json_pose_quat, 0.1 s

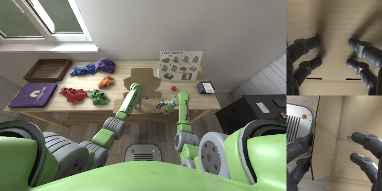R 427 -147 842, -6 57 -82, 98 19 6, 51, tips 18 -34 146, 18 34 147, -18 34 147, -18 -34 147. L 503 47 818, 0 1 -100, -100 -2 0, 40, tips 18 28 147, 18 -28 146, -18 -28 147, -18 28 147. Base. Head 0 58. Camera 97 -1 1629, 53 0 -85, -1 -100 0
{"right": {"position": [0.427, -0.147, 0.842], "rotation": [0.209, -0.601, -0.742, -0.212], "gripper": 0.051, "thumb": [0.018, -0.034, 0.146], "index": [0.018, 0.034, 0.147], "middle": [-0.018, 0.034, 0.147], "ring": [-0.018, -0.034, 0.147]}, "left": {"position": [0.503, 0.047, 0.818], "rotation": [0.003, -0.713, 0.701, 0.002], "gripper": 0.040, "thumb": [0.018, 0.028, 0.147], "index": [0.018, -0.028, 0.146], "middle": [-0.018, -0.028, 0.147], "ring": [-0.018, 0.028, 0.147]}, "base": [0.000, 0.000, 0.000], "head": [-0.008, 1.012]}

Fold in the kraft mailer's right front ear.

{"right": {"position": [0.432, -0.161, 0.838], "rotation": [0.252, -0.582, -0.741, -0.222], "gripper": 0.052, "thumb": [0.018, -0.033, 0.146], "index": [0.018, 0.033, 0.146], "middle": [-0.018, 0.033, 0.146], "ring": [-0.018, -0.034, 0.146]}, "left": {"position": [0.502, 0.046, 0.807], "rotation": [0.002, -0.713, 0.701, 0.002], "gripper": 0.042, "thumb": [0.018, 0.027, 0.146], "index": [0.018, -0.031, 0.148], "middle": [-0.018, -0.030, 0.147], "ring": [-0.018, 0.025, 0.147]}}
